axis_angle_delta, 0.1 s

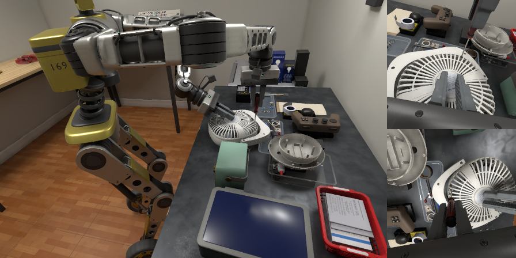R 517 -219 913, 0 0 -100, -93 37 0, 14. L 452 -158 843, 75 -43 -51, -50 -87 0, 15. Base. Camera 179 -799 1271, 16 81 -57, 97 -25 -8

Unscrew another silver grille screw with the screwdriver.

right position: 0.1 -0.1 -0.4; rotation: 0.67 0.71 -0.23 0.1; gripper: 0.0
left position: -0.1 0.2 -0.9; rotation: 0.40 0.91 0.10 1.7
base: 0.0 0.0 0.0
